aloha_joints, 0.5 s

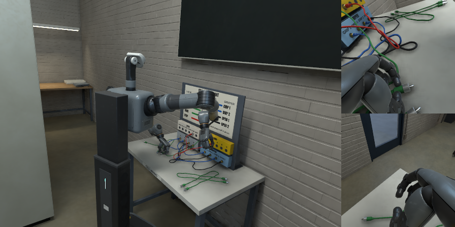R joints 92 113 -118 119 -100 96 32, 288 -490 227, 18 -48 -86, -98 -3 -19, 8, tips 17 29 108, 25 64 109, 6 44 75, -13 40 66. L joints 67 35 -112 82 -41 20 120, 388 -44 0, -27 -1 -96, -18 98 4, 0, tips 16 -34 107, 25 -56 108, 6 -43 69, -13 -42 61. Torso joints 745. Base. Camera -934 -930 807, 81 51 -27, 55 -84 6
[1.171, 0.612, -1.961, 1.432, -0.712, 0.355, 2.088, 0.00, 0.016, -0.034, 0.107, 0.025, -0.056, 0.108, 0.006, -0.043, 0.069, -0.013, -0.042, 0.061, 1.604, 1.974, -2.055, 2.076, -1.744, 1.669, 0.551, 0.09, 0.017, 0.029, 0.108, 0.025, 0.064, 0.109, 0.006, 0.044, 0.075, -0.013, 0.040, 0.066, 0.745, 0.000, 0.000, 0.000]

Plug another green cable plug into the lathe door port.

[1.229, 0.648, -1.970, 1.494, -0.716, 0.369, 2.115, 0.00, 0.019, -0.047, 0.101, 0.024, -0.043, 0.101, 0.006, -0.044, 0.067, -0.013, -0.042, 0.060, 1.605, 1.975, -2.055, 2.077, -1.745, 1.669, 0.551, 0.09, 0.017, 0.028, 0.108, 0.025, 0.064, 0.109, 0.006, 0.044, 0.075, -0.013, 0.041, 0.066, 0.745, 0.000, 0.000, 0.000]
